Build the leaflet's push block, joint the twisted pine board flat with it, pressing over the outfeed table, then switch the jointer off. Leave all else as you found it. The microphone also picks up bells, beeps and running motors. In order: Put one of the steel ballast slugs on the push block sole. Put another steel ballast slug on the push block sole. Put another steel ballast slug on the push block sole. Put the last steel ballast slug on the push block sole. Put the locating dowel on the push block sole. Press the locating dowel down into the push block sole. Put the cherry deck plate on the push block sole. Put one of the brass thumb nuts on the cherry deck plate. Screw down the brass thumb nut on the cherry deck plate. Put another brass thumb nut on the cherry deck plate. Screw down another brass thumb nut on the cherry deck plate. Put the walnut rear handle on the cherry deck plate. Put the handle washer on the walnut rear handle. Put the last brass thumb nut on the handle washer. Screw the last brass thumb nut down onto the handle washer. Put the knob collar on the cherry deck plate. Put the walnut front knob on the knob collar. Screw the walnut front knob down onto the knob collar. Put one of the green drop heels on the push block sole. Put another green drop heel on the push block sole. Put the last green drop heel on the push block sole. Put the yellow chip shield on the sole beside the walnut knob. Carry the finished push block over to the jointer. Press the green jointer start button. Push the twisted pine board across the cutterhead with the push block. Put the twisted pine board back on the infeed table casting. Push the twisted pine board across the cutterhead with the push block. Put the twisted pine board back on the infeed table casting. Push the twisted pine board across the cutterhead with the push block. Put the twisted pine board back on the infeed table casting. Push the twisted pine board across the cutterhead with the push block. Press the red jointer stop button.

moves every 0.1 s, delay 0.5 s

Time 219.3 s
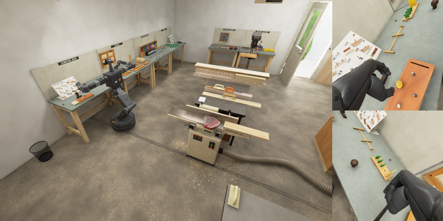C536 R233802999500600500400500498000t521544580i517548625m506544575r490540567l478538560e331764998 L128822838500600500543500410035t515478624i524428625m506428625r490460566l478461559e191769761

hold
hold
hold
hold
hold
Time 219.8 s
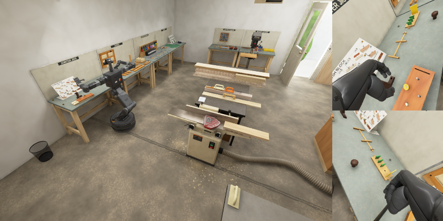C536 R233802999500600500400500498000t521544580i517548625m506544575r490540567l478538560e331764998 L129803838500600500543500410035t515478624i524428625m506428625r490460566l478461559e191768762

L499501500
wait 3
B499502500
B495510500
B489523501
B483536501
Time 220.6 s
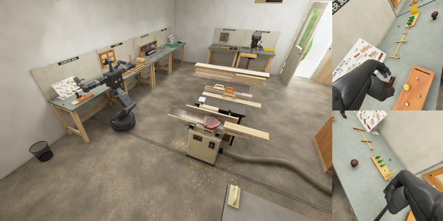C536 R233802999500600500400500498000t521544580i517548625m506544575r490540567l478538560e331764998 L128803838500600500543500410035t515478624i524428625m506428625r490460566l478461559e191768762

B479546502
B476552502
B475553502
B478547501
B483537501
B488525501
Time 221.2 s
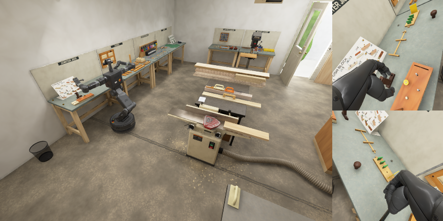C536 R233804999500600499400500498000t521544580i517548625m506544575r490540567l478538560e330764989 L128802833500600499543499410035t515478624i524428625m506428625r490460566l478461559e191768752

B495510500
hold
hold
hold
hold
